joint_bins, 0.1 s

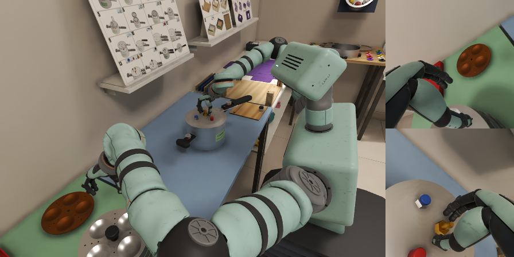R joints 130 72 -108 119 -130 82 -111, 536 -195 159, -1 -1 -100, 97 -26 0, 34, tips 13 16 104, 20 63 105, 5 63 105. L joints 135 97 -113 110 -124 83 -139, 542 384 217, 0 0 -100, -91 -41 0, 59, tips 12 -4 104, 18 -75 105, 3 -76 105. Torso joints 165. Base. Camera 113 610 685, 44 -70 -56, -87 -49 -5

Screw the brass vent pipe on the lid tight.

127 128 128 128 129 126 126 77 128 128 128 128 128 128 128 128 128 128 128 128 128 128 128 128 188 128 128 128 128 128 128 128 128 128 128 128 128 128
